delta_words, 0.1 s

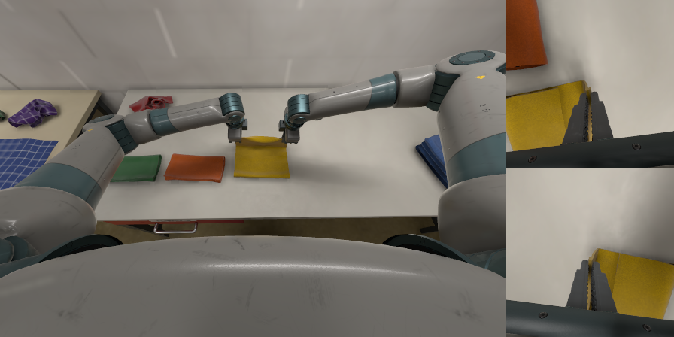R 143 638 485, 0 95 30, -1 30 -95, 6. L -64 639 492, 0 95 30, 1 -30 95, 6. Base. Head 0 62. Camera 1546, 0 88 47, 100 0 0

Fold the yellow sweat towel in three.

R left 1 up 4 near 33 tipaway 4 open 1 L up 4 near 33 tipaway 4 open 1 B500500500
